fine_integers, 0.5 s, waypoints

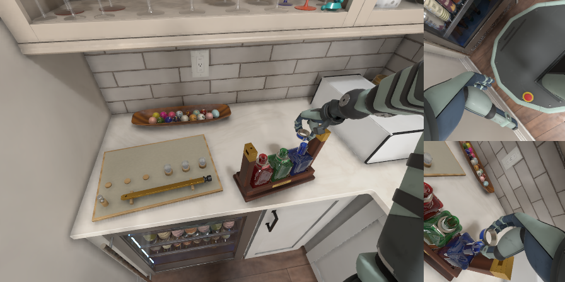R 498 -442 1133, 0 -9 -100, 100 8 0, 34, tips 12 15 104, 20 63 105, 6 62 105, -8 35 47. L 27 189 481, -61 0 -79, -79 0 61, 81, tips 13 10 103, 18 -89 104, 3 -89 105, -11 -90 102. Base. Head -15 45. Camera 130 -23 1563, 68 -19 -71, -26 -96 0
49773,-44215,113271,20849,22627,-962,3441,1231,1525,10444,2019,6260,10525,558,6193,10498,-850,3546,4715,2681,18869,48071,18485,-18450,-6261,8060,1262,1029,10332,1773,-8900,10427,336,-8949,10526,-1055,-9013,10209,0,0,0,-2671,7855

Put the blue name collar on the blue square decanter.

48507,-45994,113958,20969,22379,-1294,1974,1353,3364,10059,1901,5277,10341,534,5312,10221,-847,3508,4789,2731,18880,48109,18399,-18553,-6285,8060,1262,1029,10332,1773,-8899,10427,336,-8949,10526,-1055,-9013,10209,-5,2,1,-2723,7877
